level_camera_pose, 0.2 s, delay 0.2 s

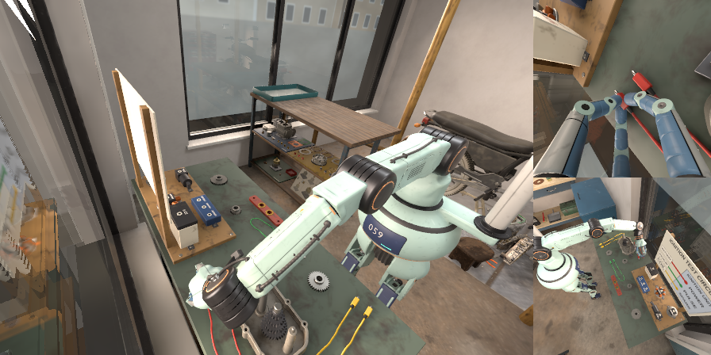R -113 597 391, -36 74 57, 39 68 -62, 8, tips 0 -9 147, 12 5 146, -12 5 146. Base. Camera 613, 5 55 84, 100 -9 0
R472649348464574557539568438008t500500500i500500500m500500500 B500500500

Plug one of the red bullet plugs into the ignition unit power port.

R472646348464574557539568438000t500505497i489496495m511496495
